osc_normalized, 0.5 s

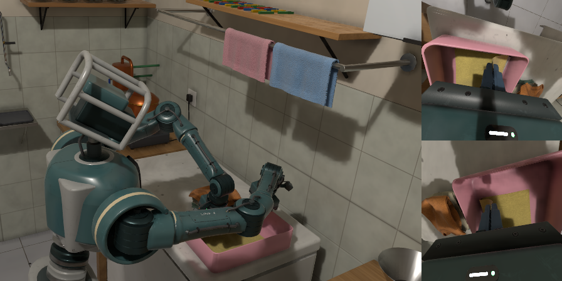R 613 -18 89, 10 29 -95, 2 -96 -29, 2. L 390 -27 90, -1 29 -96, 0 96 29, 2. Base. Camera -289 -1035 927, 51 77 -39, 85 -52 8

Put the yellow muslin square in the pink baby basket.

[0.001, -0.147, -0.164, 0.045, 0.021, 0.012, 1.00, 0.008, -0.156, -0.161, 0.044, 0.000, 0.002, 1.00, 0.000, 0.000, 0.000]
